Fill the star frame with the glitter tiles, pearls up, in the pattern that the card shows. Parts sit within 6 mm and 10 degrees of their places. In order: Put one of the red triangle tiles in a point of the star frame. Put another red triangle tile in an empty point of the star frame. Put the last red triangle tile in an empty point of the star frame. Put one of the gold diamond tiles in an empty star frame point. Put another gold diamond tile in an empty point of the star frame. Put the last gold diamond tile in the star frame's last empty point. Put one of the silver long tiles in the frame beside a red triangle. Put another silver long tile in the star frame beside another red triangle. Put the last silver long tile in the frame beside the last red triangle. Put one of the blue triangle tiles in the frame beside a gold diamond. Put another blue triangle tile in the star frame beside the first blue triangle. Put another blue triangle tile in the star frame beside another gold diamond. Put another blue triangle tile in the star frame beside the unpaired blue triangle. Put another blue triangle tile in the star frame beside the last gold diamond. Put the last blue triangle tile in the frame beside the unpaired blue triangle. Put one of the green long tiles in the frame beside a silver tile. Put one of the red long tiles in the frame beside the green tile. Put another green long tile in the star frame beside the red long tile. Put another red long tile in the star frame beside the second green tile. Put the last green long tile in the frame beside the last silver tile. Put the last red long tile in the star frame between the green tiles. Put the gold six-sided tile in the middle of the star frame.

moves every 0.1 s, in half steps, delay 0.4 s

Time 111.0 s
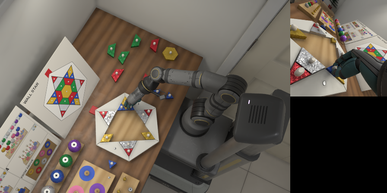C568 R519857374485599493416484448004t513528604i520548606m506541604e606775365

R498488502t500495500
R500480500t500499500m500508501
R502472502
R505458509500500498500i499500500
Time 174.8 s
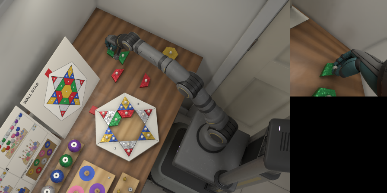C568 R495859447500600500431500572007t513530605i520550605m506548606e575802379

Ri499494498m500496499
Ri498492498m500497499
hold
hold
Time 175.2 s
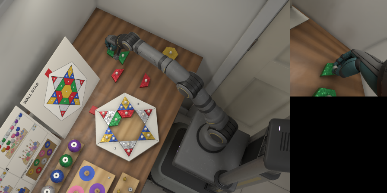C568 R495859447500600500431500572004t513532604i520550605m505547605e575802379

R500490500
R500480500
R500466500
R502458500
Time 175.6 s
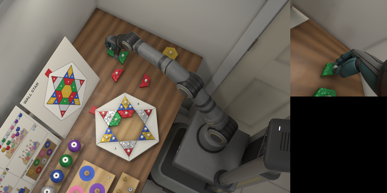C568 R495859447500600500431500572003t513533604i520551606m505545604e575802379

R505452493500498502500
R509454479500494502500
R518464452500488502500
R527474425500482502500
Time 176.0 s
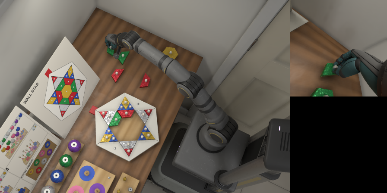C568 R495855447500600500431500572003t513533604i520551606m505545604e575802379

R539482394500476502500
R548488375500472502500
R551492363500470502500
R552496359498468504500i499492497m500499500
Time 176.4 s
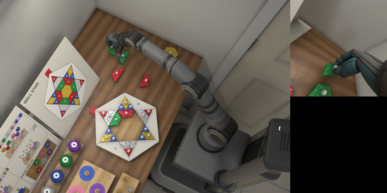C568 R497847442499600500427499569003t513533604i520551606m505545604e578797377

R552498357498468504500
R554498358498466502500
R554500358498466502500
R552502359496468501500
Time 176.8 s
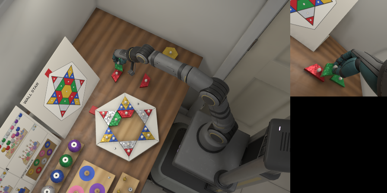C568 R506845419496600500416497555003t513533604i520551606m505545604e592782365

R552506361496468501500
R549508365496468501500
R543510378496472501500
R537510398496476501500
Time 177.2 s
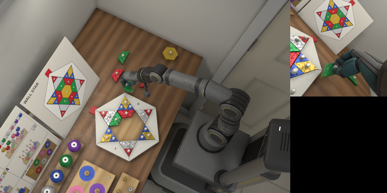C568 R516845392494600499407495536003t513533604i521550605m505546605e607775352

R525510429498482502500
R516506456498488500500
R506504481
Rt501505499i498494498m501500500
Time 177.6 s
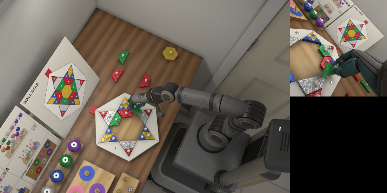C568 R525847368493600496402494519003t513533604i521550605m505546605e621774342

hold
hold
hold
hold
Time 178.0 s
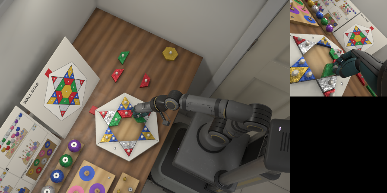C568 R528848360493600495401494512003t512533604i521550605m505546605e627775339

R494506497502508500500
R492514497504514500500t501507498
R492524497504512499500m500499500
R498528500
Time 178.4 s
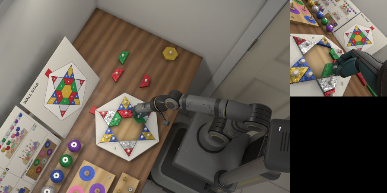C568 R528848360493600495401494512004t513532604i520550605m506546605e627775339

R500526500502502500500i498493497
R500522502t501508497
R500518502
R500516502
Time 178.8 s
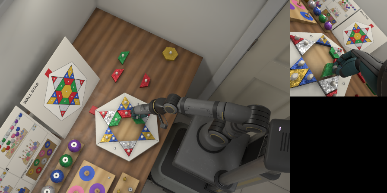C568 R527851360493600497402494518003t513532604i520550605m506546605e625775338

R501512504m500499499
R503508506i499492497
R503504506
R501502504t501509497
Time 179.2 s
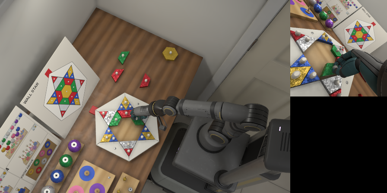C568 R527855360493600498402493518003t513532604i520550605m506546605e624775339

hold
R500502502
hold
hold
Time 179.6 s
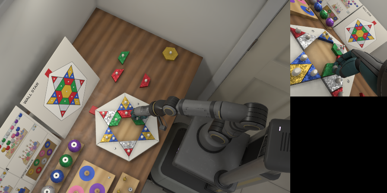C568 R527856361493600498402493518003t513532604i520550605m506546605e623775340

hold
Rt501504499i499496499
Rt500499500i500499500m500499500
Ri500501500m500501500
